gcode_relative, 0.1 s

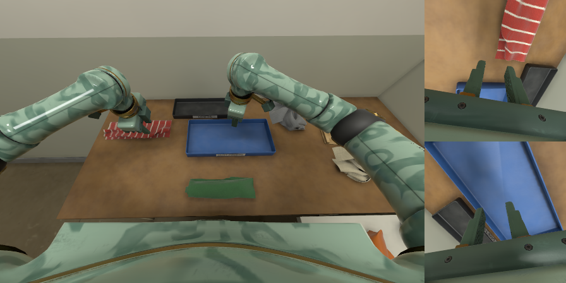R 492 -89 140, 14 -4 -99, -94 32 -15, 33. L 457 236 142, 25 1 -97, 97 0 25, 32. Base. Head 0 58. Camera 140 0 546, 53 0 -85, 0 -100 0

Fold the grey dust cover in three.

T1 G91 G1 X6.2 Y-14.3 Z-0.1 A0.5 B1.2 C-3.5 S35.8
